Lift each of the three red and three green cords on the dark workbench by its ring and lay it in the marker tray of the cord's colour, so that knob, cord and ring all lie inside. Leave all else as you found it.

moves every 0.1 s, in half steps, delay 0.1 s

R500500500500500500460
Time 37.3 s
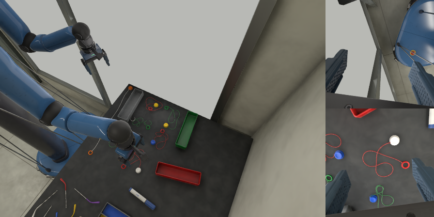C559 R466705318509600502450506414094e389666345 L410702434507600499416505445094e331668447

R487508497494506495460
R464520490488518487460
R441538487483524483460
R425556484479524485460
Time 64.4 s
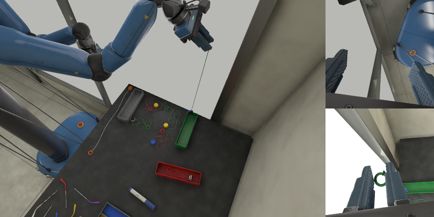C559 R534614379570571493473517405021e440630371 L410702434507600498416505445094e331668447

R493522489500500506500
R488544474501500511500
R482560453498500514500
R476564435497504516500
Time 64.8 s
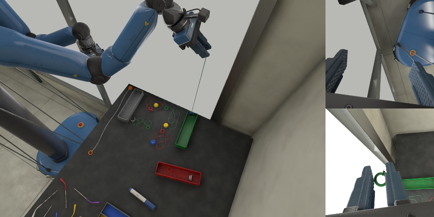C559 R532621375566575493472515405021e439632369 L410702435507600498416505445094e331668447

R473556420498508514500
R474546413499510510500
R478548414499510510500
R483560423499508510500
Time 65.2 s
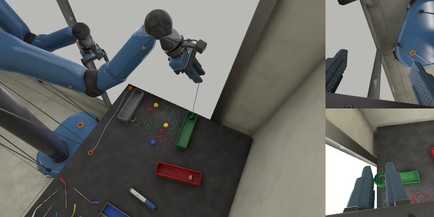C559 R527633357558581488465511407021e435639360 L410702434507600498416505445094e331668447

R485574443499504510500
R487586468499500510500
R487594503499494510500
R488598529501490511500
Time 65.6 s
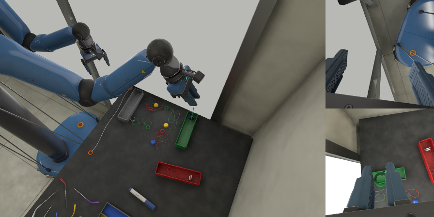C559 R524651346551585487463508408021e429645354 L410702434507600499416505445094e331668447

R497602547501486508500
R511604556502484504500
R529602553503486500500
R543600549505486494500
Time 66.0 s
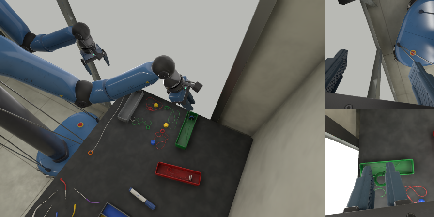C559 R525674357547588493472507404021e423650356 L410702434507600498416505445094e331668447

R541594550506486492500
R530588554505488494500
R511580546505492497500
R494576526506496502500
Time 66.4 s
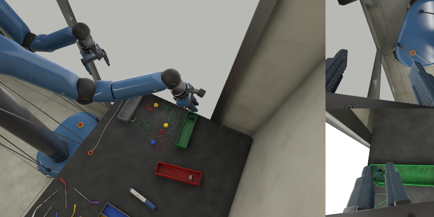C559 R533695368550587501482512402021e424649359 L411702434507600499416505445094e331668447

R480574496505502507500
R470572467504506511500
R469568437503512513500
R472562419501516511500
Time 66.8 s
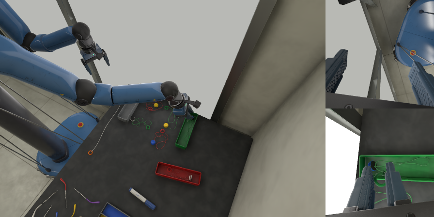C559 R528712365544590503478514403021e422650358 L410702435507600498416505445094e331668447

R477564418499516507500
R484568426499514504500
R492562457499510502500
R497550487
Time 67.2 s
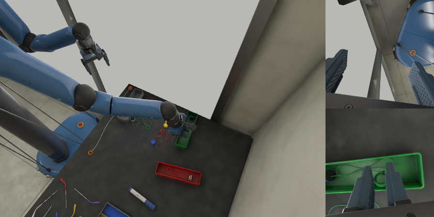C559 R523727348540592498467512406021e423650352 L410702434507600498416505445094e331668447

R500528500
hold
hold
hold
R498500499
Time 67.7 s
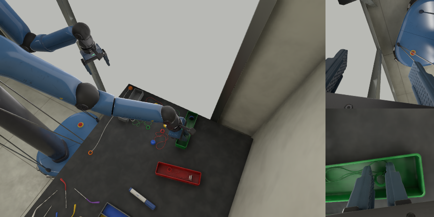C559 R523732348540592497466512407021e426648352 L410702434507600498416505445094e331668447

hold
hold
R498500499
hold
hold
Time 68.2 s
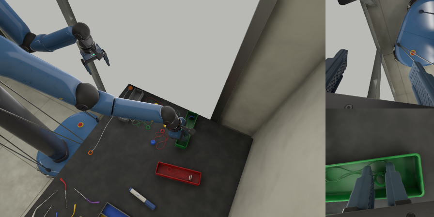C559 R523732347540592497466512407021e426648352 L410702434507600498416505445094e331668447

hold
R500498500500500500513
hold
R499500502
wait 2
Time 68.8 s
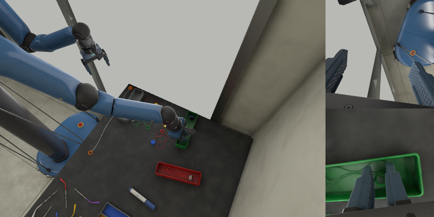C559 R523732347540592497466512407021e425648352 L410702434507600498416505445094e331668447

hold
R500484500
R500456500
R492434504499510502500
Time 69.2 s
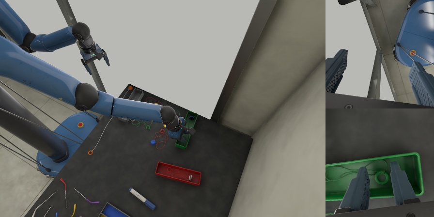C559 R523731347540592497466512407034e425649352 L410702434507600498416505445094e331668447

R475428511496528507500
R451440524494546513500
R424462538493558515500
R406490546490564512500
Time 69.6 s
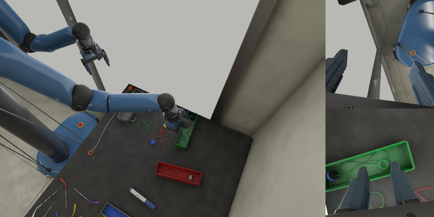C559 R517716350534593488448508415034e418654355 L410702434507600499416505445094e331668447

R403514547486566507500
R417528540484560500500
R440536528485552493500
R466530516489536491500
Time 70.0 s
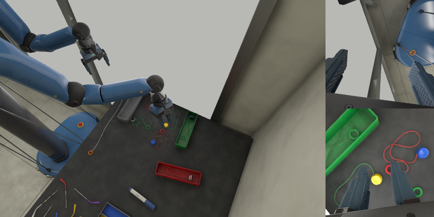C559 R498718360519592467415499448034e408659362 L410702434507600498416505445094e331668447

R486514507494514495500
hold
hold
R500500500
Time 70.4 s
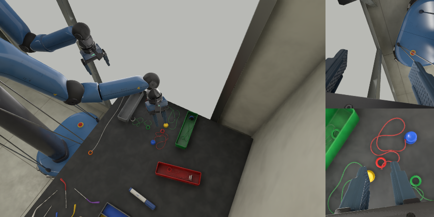C559 R493722362517589459407500462034e406660365 L410702434507600498416505445094e331668447

hold
R502510491497504500500
R508526478493508499500
R510542472491510498500
R508550475493512496500
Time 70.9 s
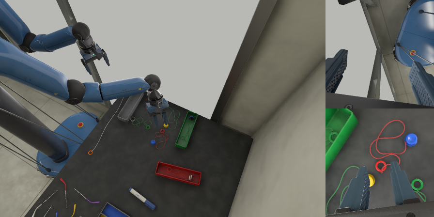C559 R494724359516588456406500465034e409658365 L410702434507600498416505445094e331668447

R506544484493508496500
R502530491496504499500
R500516497
R500506500
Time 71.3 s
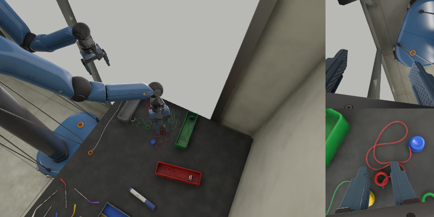C559 R495734355514586450404499471034e415655366 L411702434507600499416505445094e331668447

hold
hold
R498502499500500500478
hold
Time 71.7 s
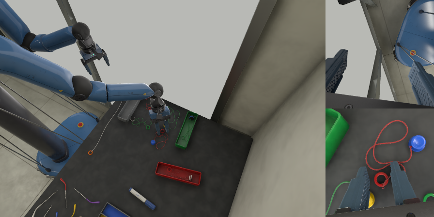C559 R496735355514586450404499471034e415654366 L410702434507600498416505445094e331668447

hold
hold
hold
hold
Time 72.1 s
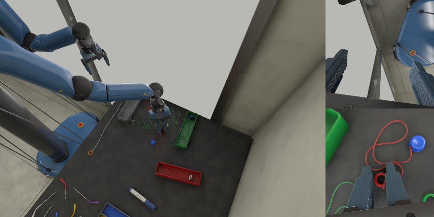C559 R495734355514586450404499471021e415655366 L410702434507600498416505445094e331668447

hold
R500502500
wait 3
R501484498506496500500
R501460498512490502500
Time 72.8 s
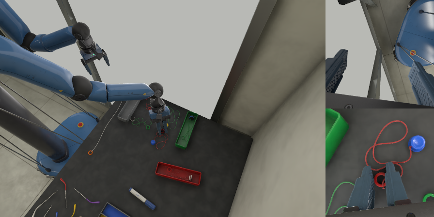C559 R495734355515586451404499471021e415655366 L410702434507600498416505445094e331668447

R498434493512486502500
R495416488512484502500
R493404481512480502500
R491400477510476501500
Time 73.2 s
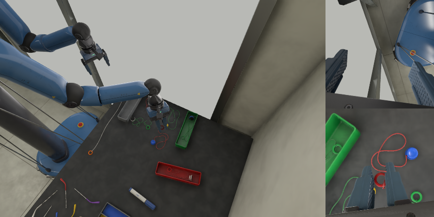C559 R495719353519590461408502460021e407660362 L410702434507600498416505445094e331668447

R489400475507474498500
R489400475504472495500
R489398475501470496500
R489398475497468495500
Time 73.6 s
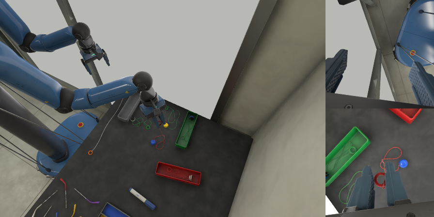C559 R493696348528591471419507442021e400663358 L410702434507600498416505445094e331668447

R491396477494470492500
R490394478493472489500
R490394481493474486500
R490394484492476485500
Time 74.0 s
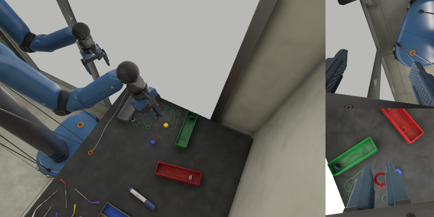C559 R490673343541588475435509425021e398664355 L410702434507600498416505445094e331668447

R492392485489478483500
R495390488490482478500
R496390492492486475500
R495394493492488475500
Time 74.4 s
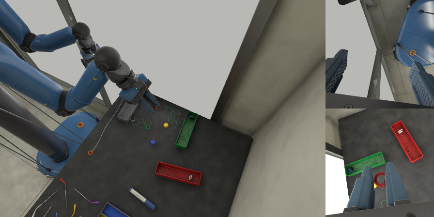C559 R489649340558578477449513415021e401663354 L410702434507600498416505445094e331668447

R497410497494490476500
R501428496498494480500
R518438479502502486500
R538440461505508488500
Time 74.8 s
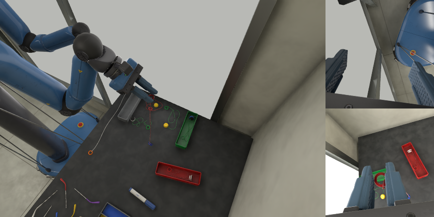C559 R489630339571567478456518412021e406660353 L410702434507600498416505445094e331668447

R549442447505512491500
R555444441506516492500
R557448438509518495500
R558454437510518498500
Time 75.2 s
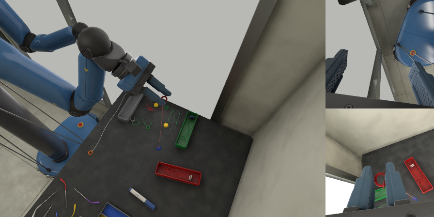C559 R500617327572564474449525418021e420652348 L410702434507600498416505445094e331668447

R558462437508518499500
R558470437509518502500
R558482437509518502500
R558494437507518504500
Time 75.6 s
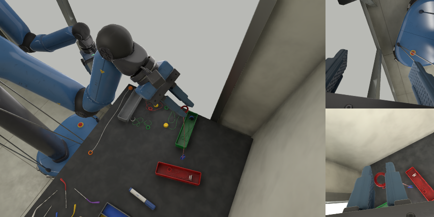C559 R513610313568567469438530428021e432641340 L410702434507600498416505445094e331668447

R557508438506516505500
R555516441506516502500
R549516447503514500500
R542514457498510499500
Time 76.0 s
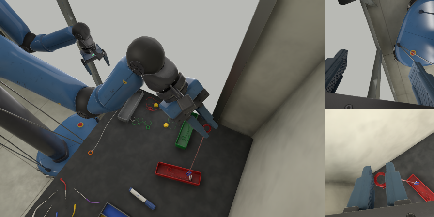C559 R526611299562570465428531438021e439631335 L410702434507600498416505445094e331668447

R525508477498506499500
hold
R499502502
hold
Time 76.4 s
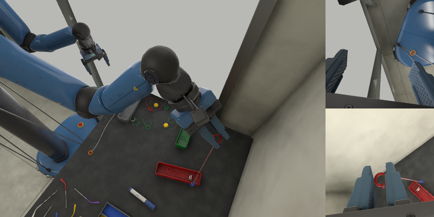C559 R530613295561570462426531440021e440628333 L410702434507600498416505445094e331668447

hold
hold
hold
hold
